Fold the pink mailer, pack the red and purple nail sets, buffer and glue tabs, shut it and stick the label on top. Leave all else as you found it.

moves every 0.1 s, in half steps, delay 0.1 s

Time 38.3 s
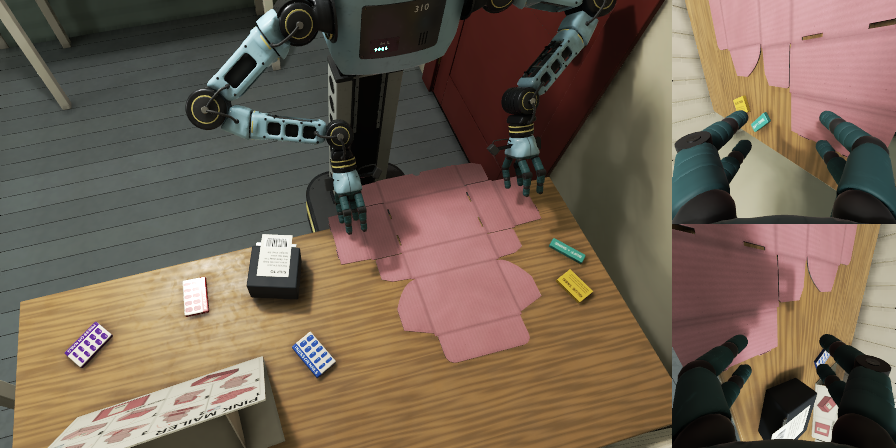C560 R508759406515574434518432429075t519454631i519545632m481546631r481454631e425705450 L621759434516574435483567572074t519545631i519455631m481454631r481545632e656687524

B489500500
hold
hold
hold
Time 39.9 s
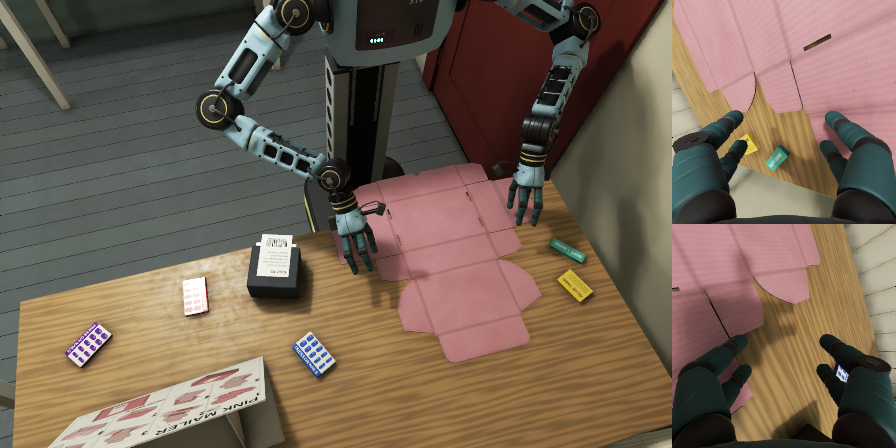C560 R516763380535571439476444420075t519454631i519545632m481546631r481454631e431708450 L618765417498584445516554583085t519551631i519450631m481450631r481550632e650700514

R501486485533534437500 L406510599532570478500
R501488485533534437500 L404510602532570478500
R501488487531532440500e492500510 L402508602534570478500e492510473
R501488487533532439500e494500510 L402508602534572478500
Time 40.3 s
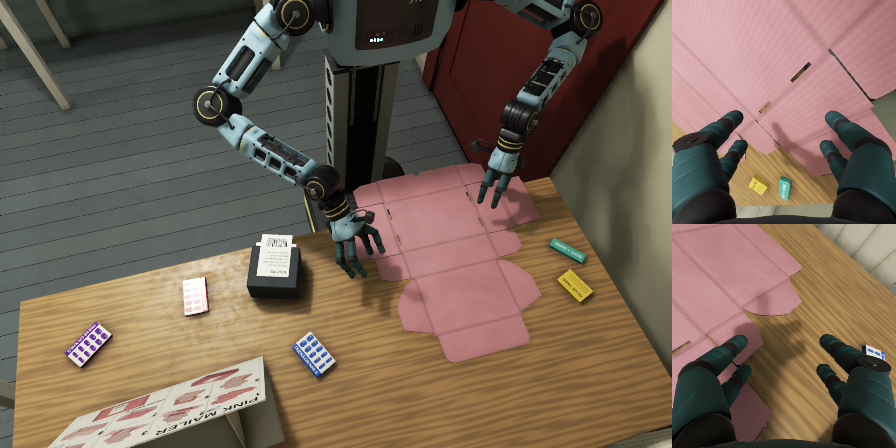C560 R517761378549567445445476420075t519454631i519545632m481546631r481454631e429709452 L602767434491593463555535576085t519551631i519450631m481450631r481550632e651699514

R501492487536532443500e497500505 L402508602534572478500
R503494485541532444500 L402510600532570478500
R502500483548528448500 L403512598530568479500
R502504483553526451500 L406520591529562481500
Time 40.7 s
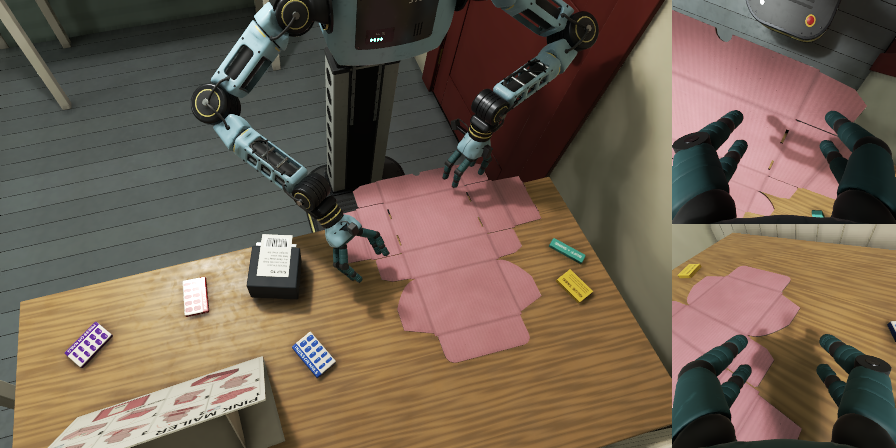C560 R518760375561559448428515432075t519454631i519545632m481546631r481454631e429709453 L586769451493599485585514550085t519551631i519450631m481450631r481550632e647703508

R502506481557524454500 L423540569522544487500
R504508481557522454500 L442560542
R506508482557522454500 L466560520
R506508482557522454500 L483550508
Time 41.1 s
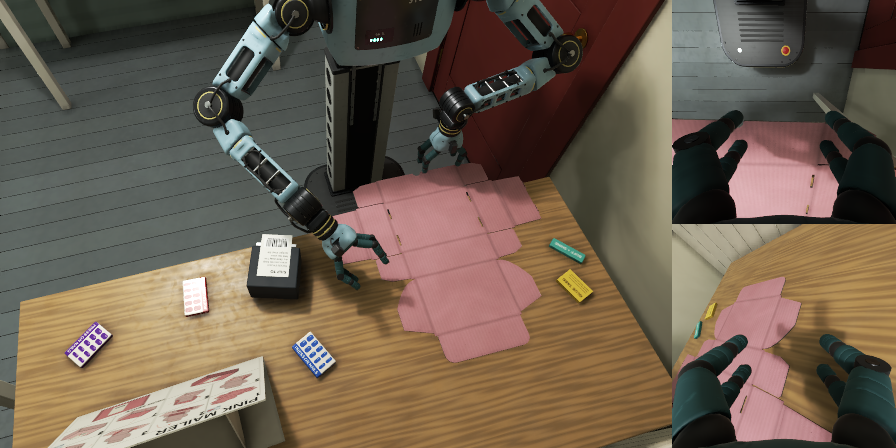C560 R518761372571556457429554455075t519454631i519545632m481546631r481454631e431709451 L572775463500600499597501525085t519551631i519450631m481450631r481550632e639712500

R507508484557524454500 L497538503
R510510481557522454500 L500532502
R537524463558520456500 L500522502
R571538451554516459500
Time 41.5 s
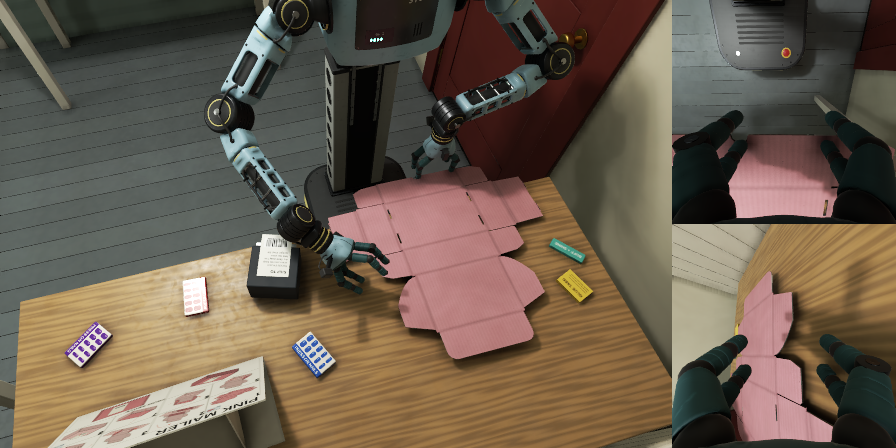C560 R520762368580549465444582487075t519454631i519545632m481546631r481454631e437714450 L570783464500600500597500524085t519551631i519450631m481450631r481551631e637715500

R596532462539512471500
R603518483 Lr500499500
R594504499 Lr500499499
R581498506
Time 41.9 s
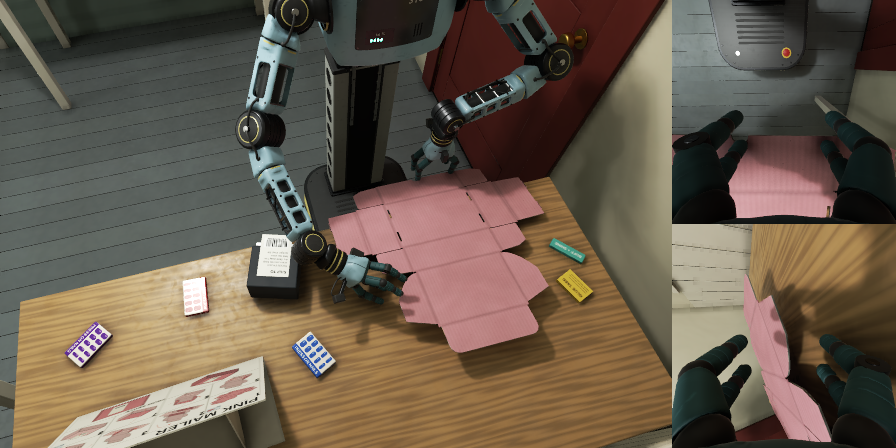C560 R533768362587540471462591513075t519454631i519545632m481546631r481454631e455720444 L570784464500600500597500525085t519551631i519450631m481450631r481551631e636716500

R569496505
R561496505
R542496503
L500496500r500499501
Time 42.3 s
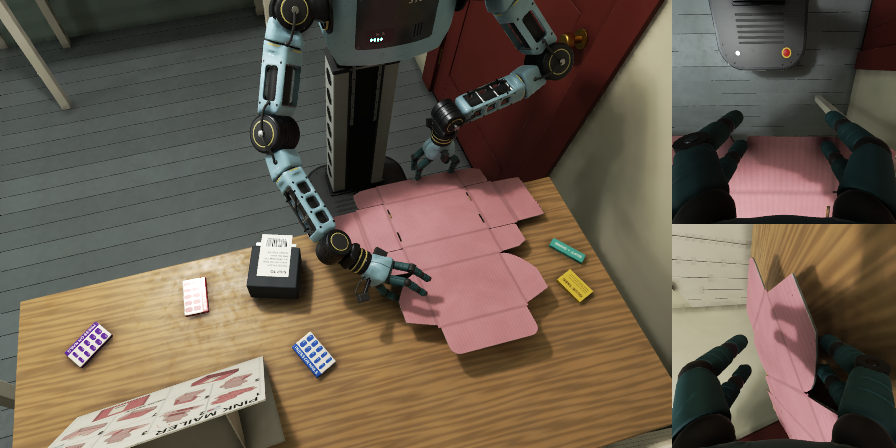C560 R546767362586541470462591514075t519454631i519545632m481546631r481454631e463720442 L570784464500600500597500525085t519551631i519450631m481450631r481551630e636715500

L500476500
L502450491
L509434465
L517430431
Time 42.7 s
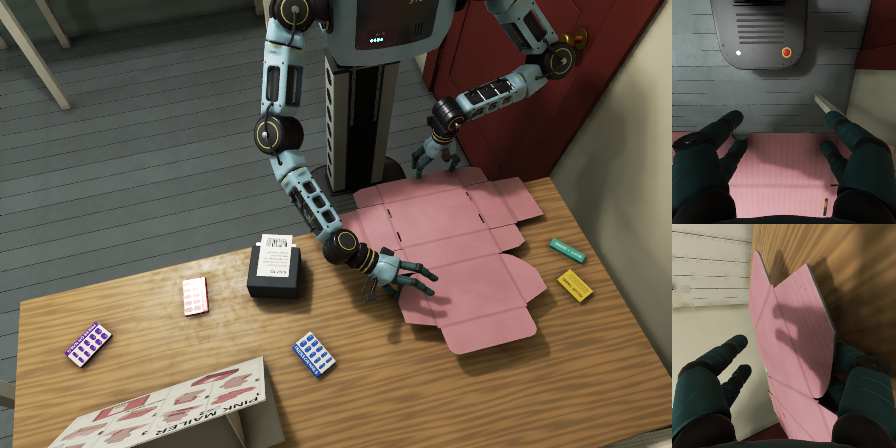C560 R549767362586541470461591514075t519454631i519545632m481546631r481454631e465720442 L570781464499600500597501525085t519551631i519450631m481450631r481550631e637715499

L527448391r500501500
L531470366
L534486351
Rm500499501 L534498349e463484428
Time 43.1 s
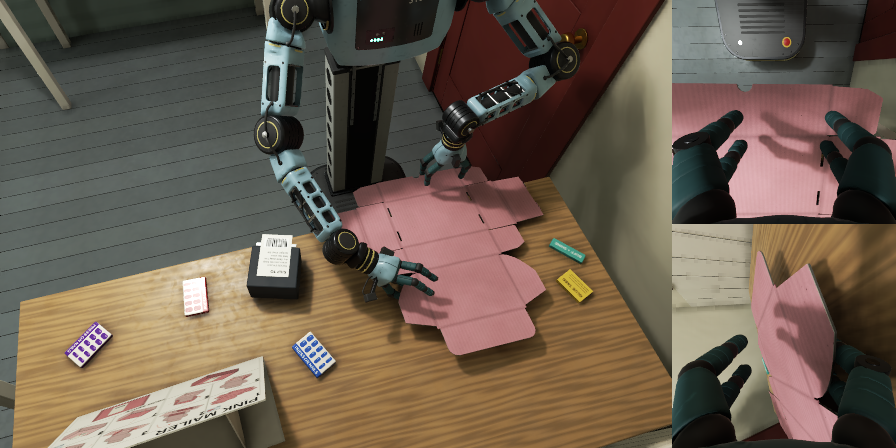C560 R549767362586541470461591514075t519454631i519545632m481546631r481454631e465720442 L574772448499600500597500524085t519551631i519450631m481450631r481550631e636711492

L531520366
L527542391
L516552433
Rm500499500 L507546468
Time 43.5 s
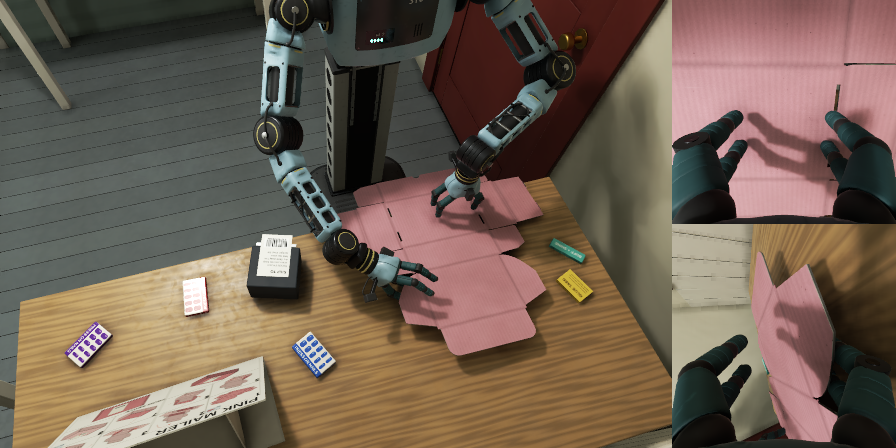C560 R549767362586541470461591514075t519454631i519545632m481546632r481454631e464720442 L579774424499600502597500525085t519551631i519450631m481450631r481551631e630709481

L502532491
R501496504
R510494506493496497500m500497500 Lr500499500
R520490508487494495500m500496500
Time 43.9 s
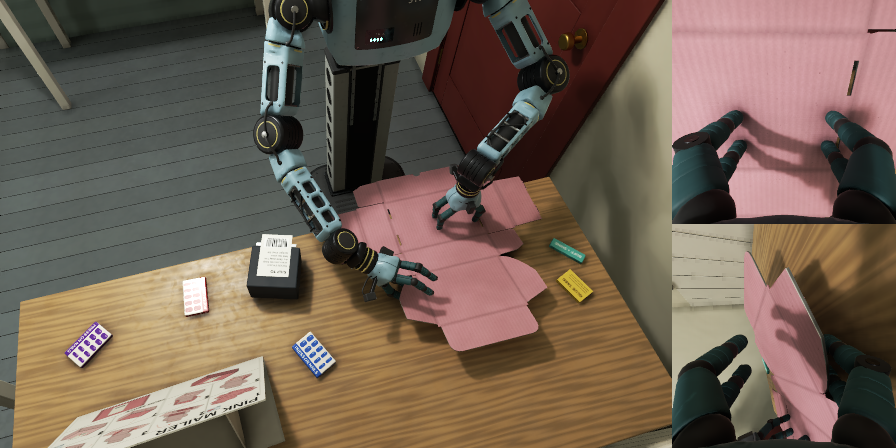C560 R549767363586541470462591513075t519454631i519545632m481548631r481454631e465720442 L580779420500600500597500524085t519551631i519450631m481449631r481551631e627711479

R524478515474486492500 Lt500499500
R521464522463478490500m500494500 L503514503
R515452529457470489500m500493500
R511444532455464492500m500492500 Lt499498500
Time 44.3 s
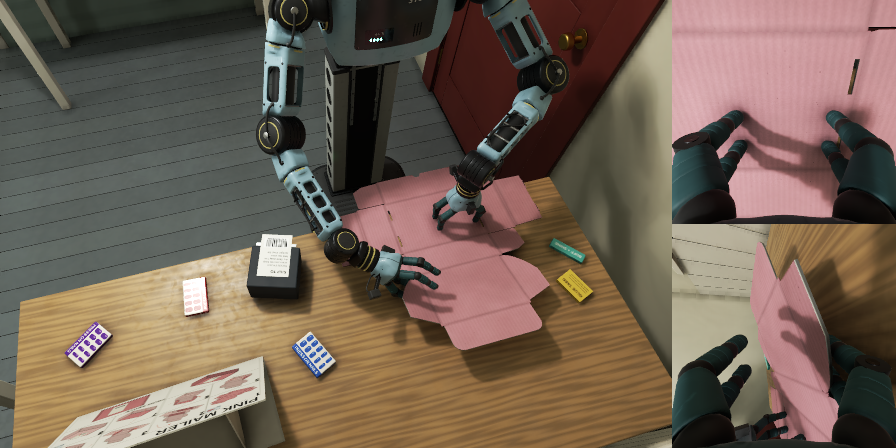C560 R551764364590533472465594498075t519454631i519545632m481550631r481454631e466722443 L580779419500600500597500525085t519552631i519450631m481450631r481552631e627711479

R506436538456460498500m500490500
R504430544458456503500m500494501r500501500e473482488 Lr500497501
R497432550459454507500t500506500i500492500m500488501r500510500e465478483 Lm500500501
R492438557461452509500t500514499i500480498m500477500r500521498 Lt499498501
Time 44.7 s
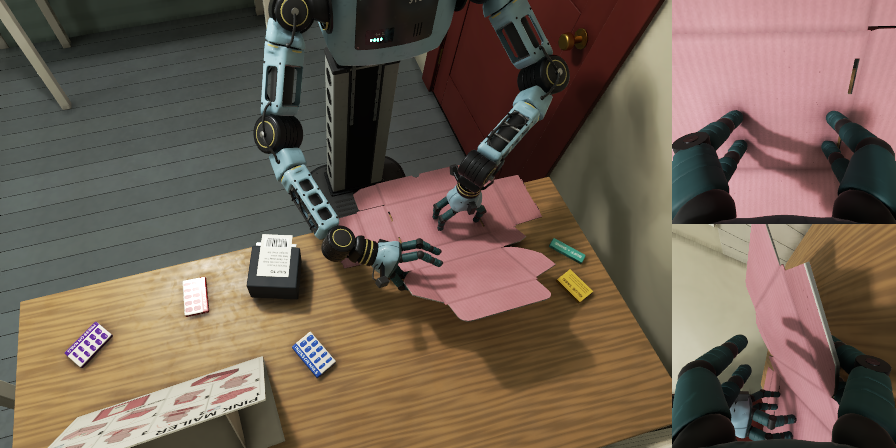C560 R552754371595526485470589466075t519454631i519545632m481549630r481454631e463722444 L580779419500600500597501526086t519551631i519449631m481450631r481552631e627711479

R487446562461452509500t500524497i500464493m500461495r500537493 Li500500501r500497501
R486454567461452509500t500498500i500503499m500496500r500496500 Lt499497501
R484462573459452507500 Lr500496501
R481468572460456505500m500514500
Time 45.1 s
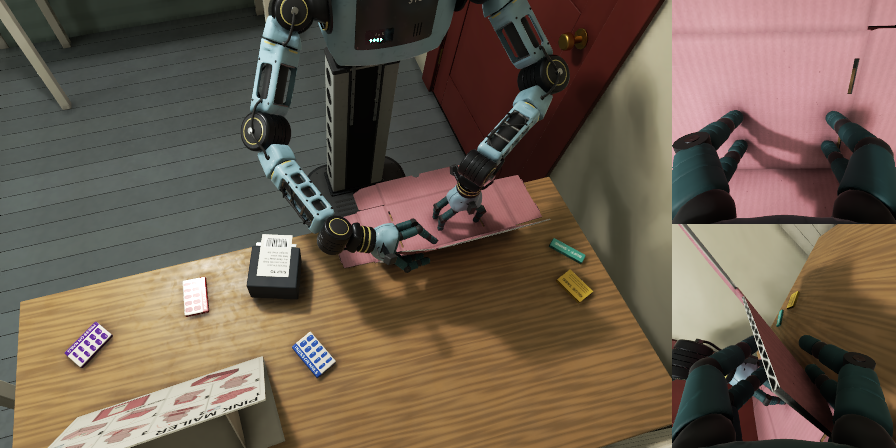C560 R550745381595530504478577440034t519472630i519522629m481530630r481479628e457719442 L580779419499600499597501525086t519551631i519449631m481450631r481551631e627711479

R486480554472468504500i500511501m500508500
Rm500504500r500496500
hold
Rm500498501
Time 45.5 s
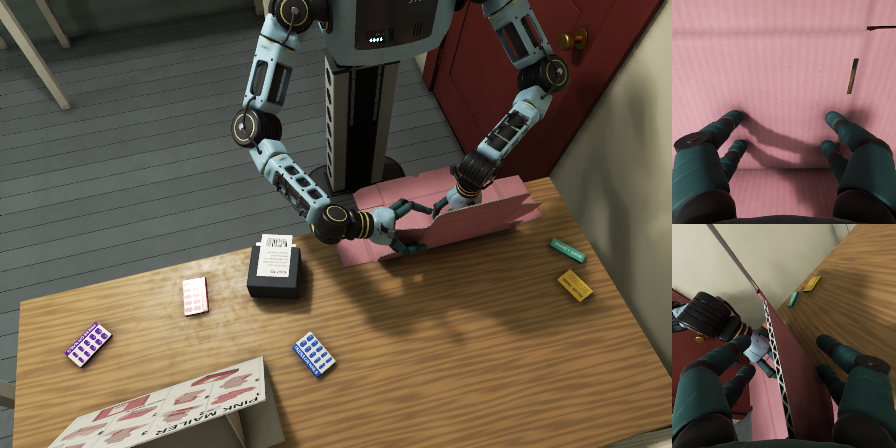C560 R548742390593534517490563423068t519458631i519542631m481546631r481459631e452717443 L580779419500600500597500525086t518551631i519449631m481449631r481551631e627711479

Rm500497501
Rm500496501
R506504488508508498500t500497500i500502500m500498500r500497500 Li500501500
R516514464520520498500
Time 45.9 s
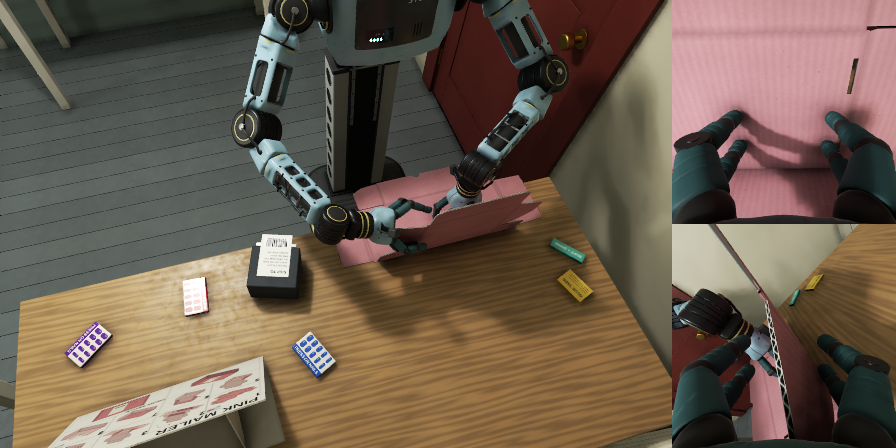C560 R548742391592534518491563423069t519458631i519543631m481547631r481458631e452717443 L580779419500600500597500525086t518551631i519449631m481449631r481551631e627711479

R527524439532530495500i500502500r500497500 Lm500500499
R533530427540538495500m500499500
R533536427542542495500t500499500i500502500r500498500 Li500501500
R526542435540544495500 Li500501500r500496501
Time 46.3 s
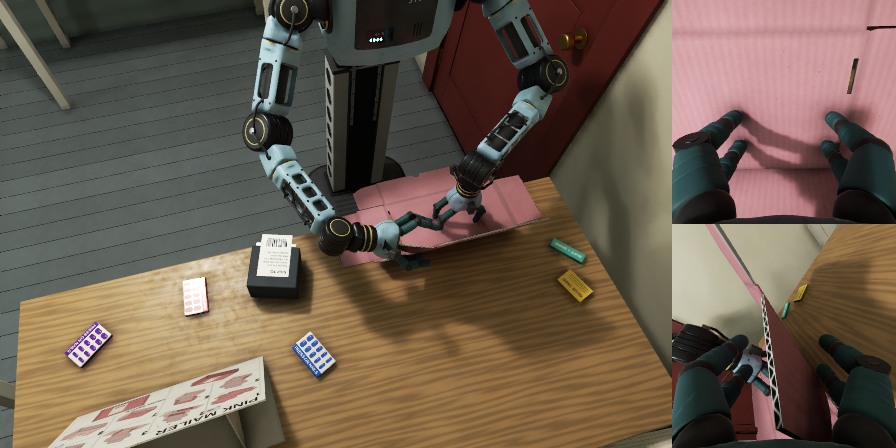C560 R551745380595529508482577439073t519455631i519544631m481545631r481456631e459718441 L580779419500600500597500525086t518551631i519449631m481449631r481551631e627711479

R522550442538544494500r500499500 L501502504
R517554447538546494500 L505484503500496502500t500497500r500496500
R511548459531538493500 L524474507500508502500
L553474517498534500500t501500500m500500501r500499500
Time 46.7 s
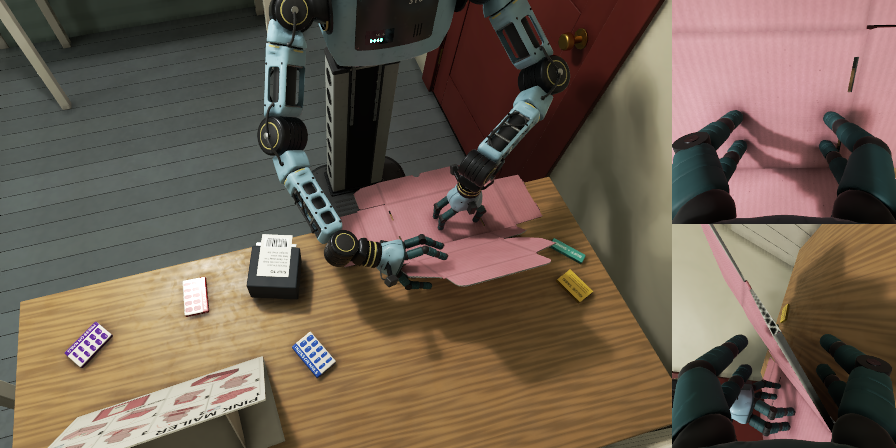C560 R555753369596525491473589464075t519455631i519546631m481545631r481455631e467720441 L581778419500600500597500526083t518549631i519449631m481449631r481548631e627710479

R501512494508512498500 L576484528498560500500t501502500r500502500
Rm500501500 L588492534500574500500r500503500
L591496533500580500500t500502500
L593498532502580500500
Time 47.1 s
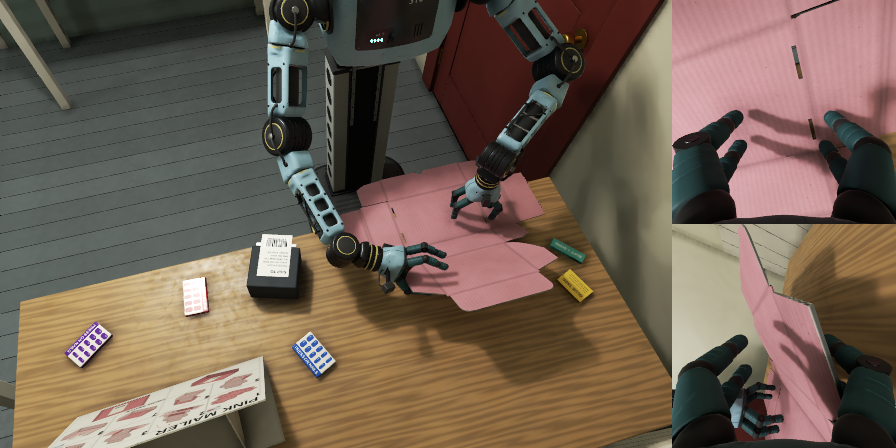C560 R555756367596525485472591471075t519455631i519546631m481545631r481455631e469721441 L594775423499600500600501492084t519550631i519450631m481449631r481549631e635706485

L593498532500580500500
L591498533500580500500
L591498533500580500500
L591498533500580498500
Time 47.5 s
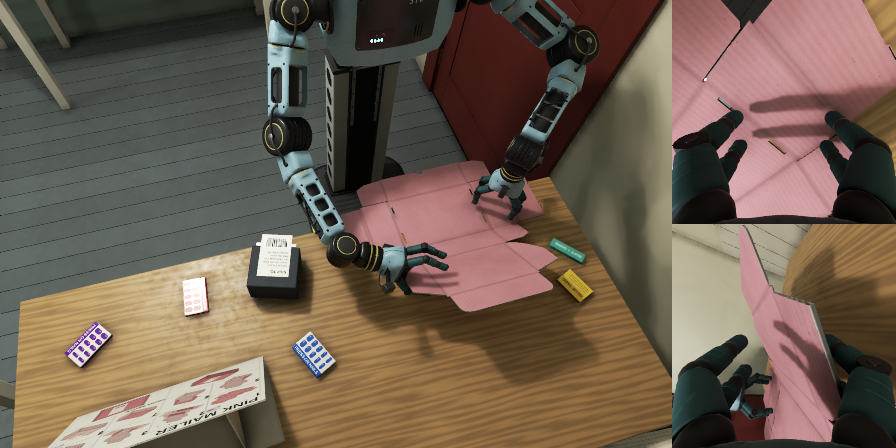C560 R556756367596525485472591471075t519455631i519546631m481546631r481455631e469721441 L610775429499600500585501447085t519551631i519450631m481449631r481550631e644701493

L587504530502578498500
L576516526500574498500
L553528519500558500500
L529536512500534500500e500500502
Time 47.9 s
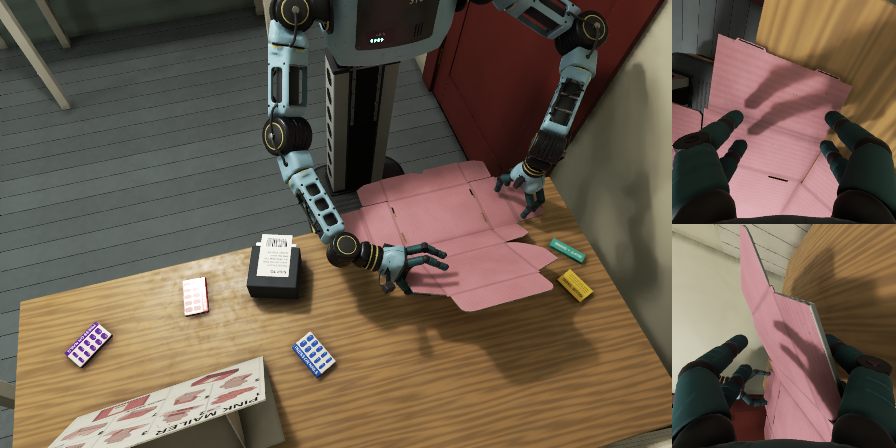C560 R556756367596525485472591471075t519455631i519546631m481546631r481455631e469721441 L624776433499600500553500415085t519551631i519450631m481449631r481550631e649696501

R496486511492492502500 L512530506
R494462528479476505500 L500518502
R489448543467462507500t500503500i500496500m500495500r500505500e464484488 L500518502
R486446556459454509500t500506500i500491500m500490500r500510500e458482487
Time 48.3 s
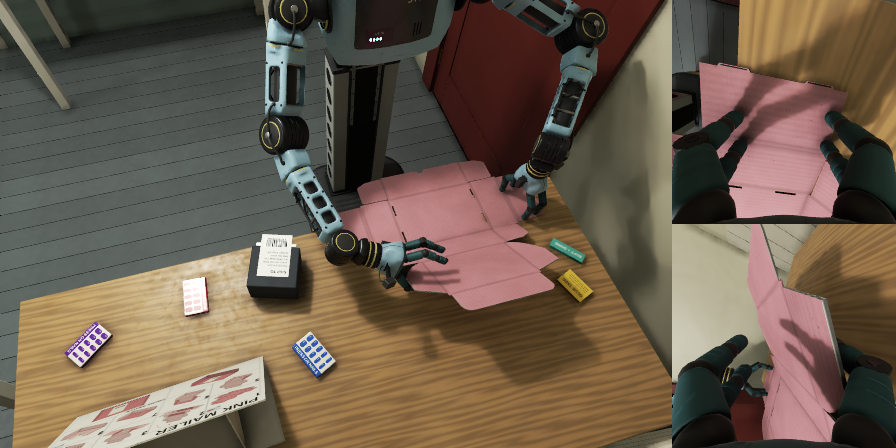C560 R555752370596525490473589462075t519455631i519546631m481546631r481455631e468720441 L626779434500600500544500410084t519550631i519450631m481449631r481550631e649696501

R484452565459450509500t500507500i500490500m500489500r500511500e459482491 Li500499500
R480456568459448509500t499500500i500500499m500499500r500499500e463482492 Lr500501500
R477464573459450507500t500502500i500498500m500497500r500503500e461486499 Lm500501500
R474474578455454502500m500498500r500499500
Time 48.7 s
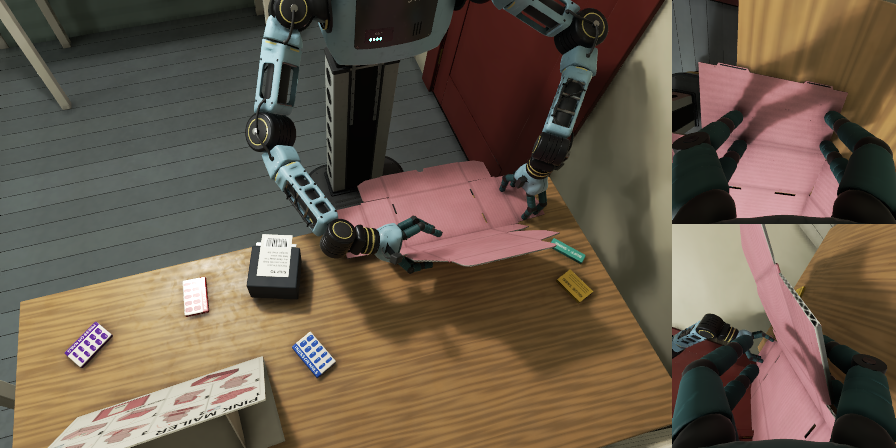C560 R551744383594532513485572432065t518459631i519540631m481542631r481461631e459717440 L626779434500600500544500410084t519550631i519449631m481449631r481550631e649696501

R471488582452460496500t500503500i500498500
R468496587451464493500m500495500 Lr500502500
R467506589450466489500 Li500500501
R468520585449468485500m500494500 Lt500502500
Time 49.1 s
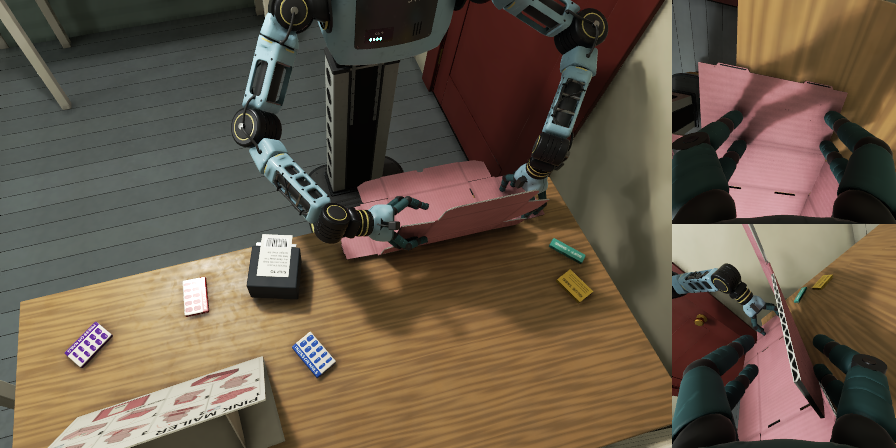C560 R546742396591535522501552415060t519462631i519538631m481541631r481462631e452718444 L626779434500600500543500410084t519550631i519449631m481449631r481550631e649696501

R469534583447468483500m500493499
R472542578447470483500
R474552574447470481500m500493499 Lm500502501r500503500
R476564565448470479500
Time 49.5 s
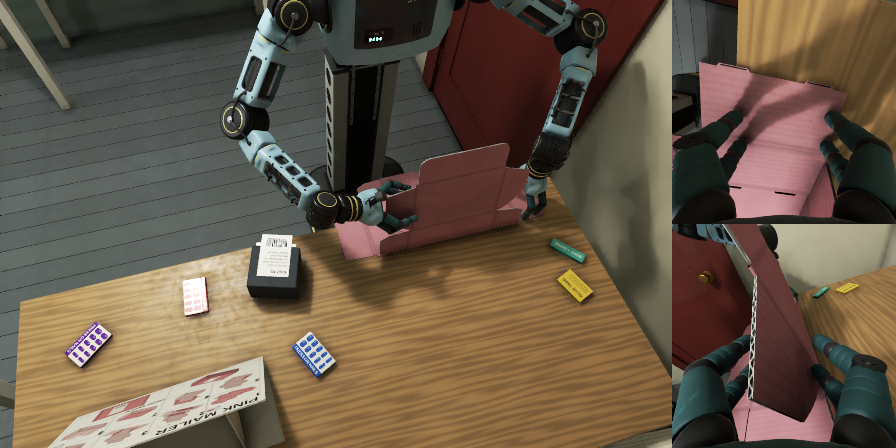C560 R541748410590534527521521404060t519462631i519538631m481538631r481462631e444721452 L626779434500600500543500410084t519550631i519449631m481449631r481550631e649696501

R478574556450470477500
R480582548451474474500m500496500 Lm500502500
R486570538462478478500m500497501
R493544522478488486500m500498501 Lt499502500
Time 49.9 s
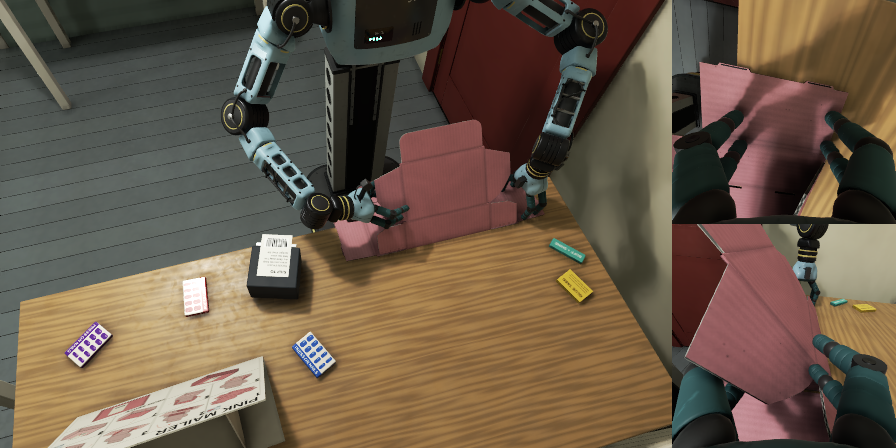C560 R536760419590530532537488408060t519462631i519538631m481536630r481462631e443725460 L626779434500600500543500410084t519550631i519450631m481449631r481550631e649696501

hold
R503508503498498500500m500499501
R504504501 Lt500501500
Li500499500
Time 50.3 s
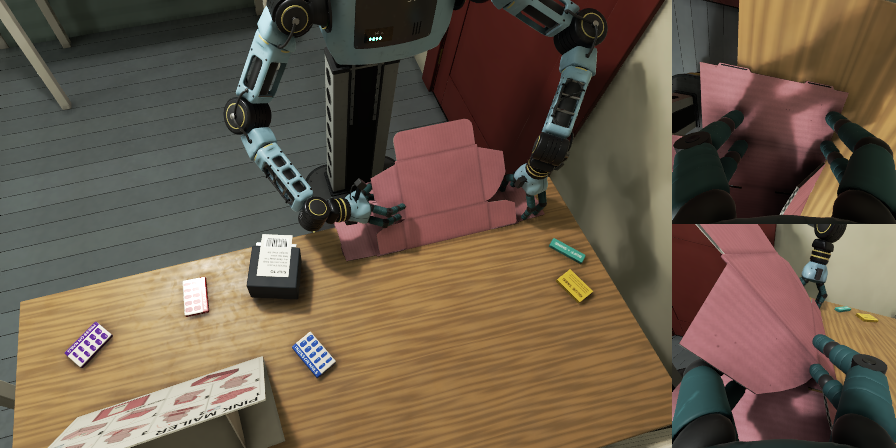C560 R535764421590528533539480410060t519462631i519538631m481537631r481462631e444727463 L626779434500600500543500410085t518551631i519450631m481450631r481551631e649696501

Rm500498500
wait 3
R522472499519512512500e486488491 Lm500501501
R538440497538522522500 Lt501500500
R546418484551530527500
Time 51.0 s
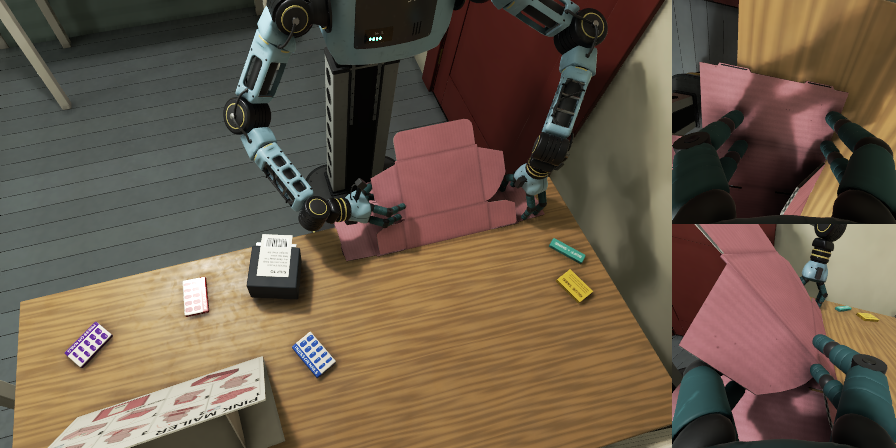C560 R536763421590529532538482409060t519462631i519538631m481538631r481462631e443727462 L626779434500600500543500410085t518551631i519450631m481450631r481550631e649696501

R541414464557532526500 Li500499500
R536424443561532523500 Lm500501500r500503500
R535436427562532521500t500495500i500505500m500502500r500495500
R536450416564532518500t500494500m500503500
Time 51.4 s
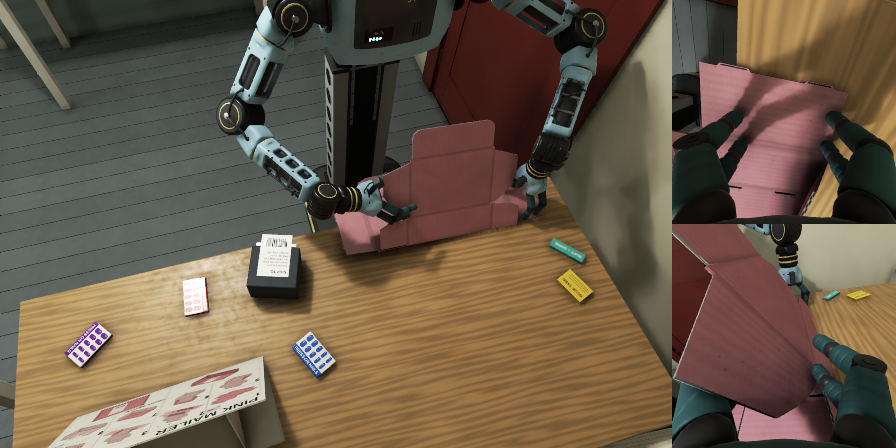C560 R542750416590534526522516404060t519462631i519538631m481539631r481462631e441722457 L626779434500600500543500410085t519551631i519450631m481450631r481550631e649696501

R537462410561534517500t500495500m500504500 Lt500499500i500499500
R540474403561536515500t500498500m500503500
R540484397558538513500t500499500i500502500m500503500r500498500 Li500499501m500501501
R537498401557542508500i500502500r500498500 Lm500501501
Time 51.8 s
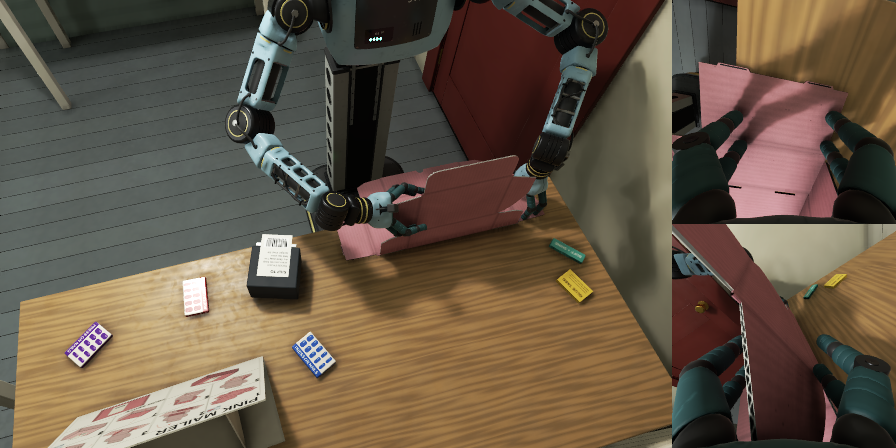C560 R548743401592534522502551414070t519457631i519542631m481542631r481458631e449720447 L626779434500600500543500410085t519551631i519449631m481449631r481550631e649696501

R525510410548544504500t500506500i500494500m500494500r500506500 L501514506
R474520432527532502500t500511500i500488500m500488500r500512500 L508494510r500504500
R418522453503514505500t500511500e464488502 L512474516502492500500
R372520469487500507500t500512500i500488500m500488500r500512500e440480507 L492468508500470500500
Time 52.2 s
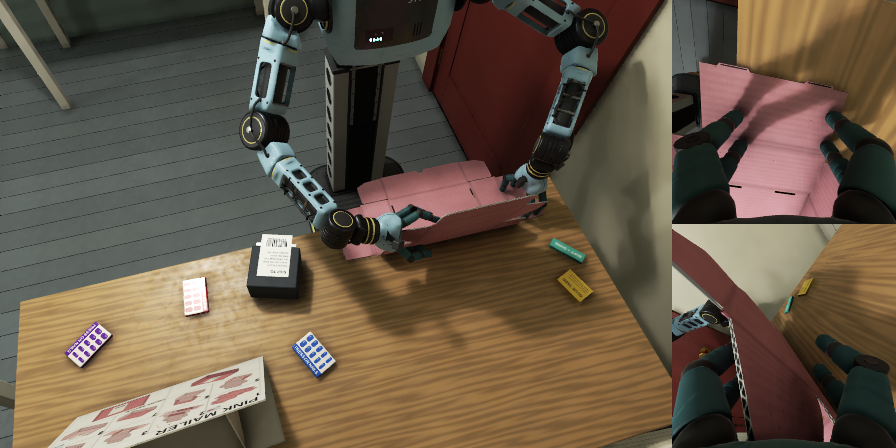C560 R551744385594532511483573434062t519461631i519539631m481539631r481461631e456719442 L627779434499600500543500410085t519551631i519449631m481450631r481551631e649695501

R360518478477492509500t500512500i500488500m500488500r500512500 L458472497500448500500r500499500
R387516482465482508500t500512500i500488500m500500499r500512500 L434486488500430500500i500501499m500499499r500498500
R429518485450474507500t500513500i500488500m500503500r500513500 L427496484500424500500
R464518486438468508500t500504499i500494499m500492499r500506499 L428498481500422500500r500498500
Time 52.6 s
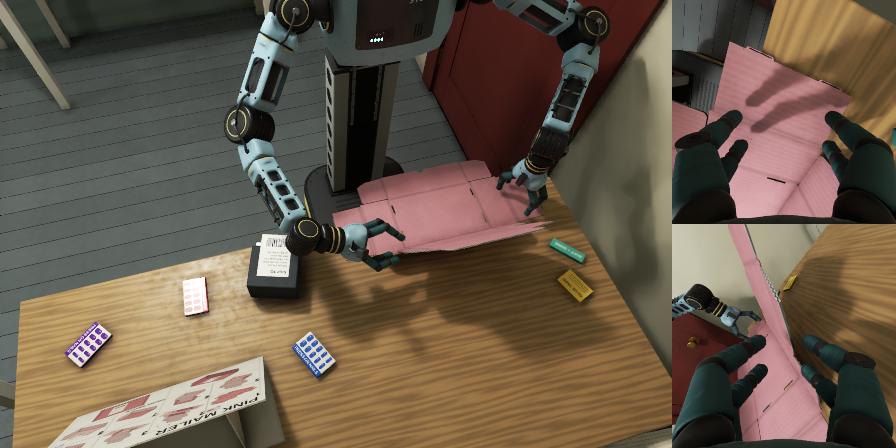C560 R530748381592537510482564425033t519476631i519525631m481527631r481475631e447716444 L622775434500600500564500423086t519550631i519449632m481450632r481553631e650695502

R483516487432466507500t500514495i500479492m500471492r500521492 L430498481500424500500
R487516489430466508500t500503500i500496500m500490500r500504500 L429498483500424500500
R488516490430466508500t500505499i500492498m500494499r500508498 L427498484500422500500
R488516490430464508500t500514494i500480490m500484492r500521490 L427498484500422500500
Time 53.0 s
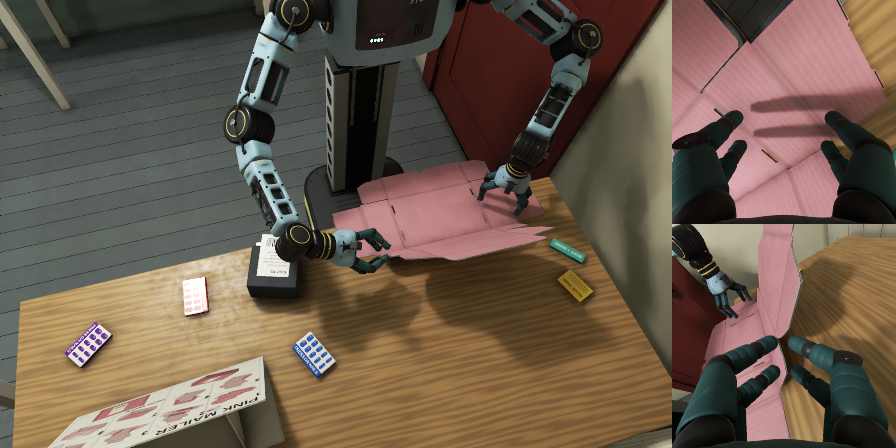C560 R525752378588545511497531405006t519488629i519510628m481512628r481490628e448714442 L610774431500600500592500460085t519550631i519450631m481449631r481551631e646699496

R490518490432464507500t500503499i500497499m500496499r500504499 L426498482500422500500
R496520491432462507500t500495502i500508503m500503502r500492503 L426500480500426500500
R502522491434460507500i500511505m500506504 L425502476498432500500e457524456
R505522493434456507500 L423512466498454500500
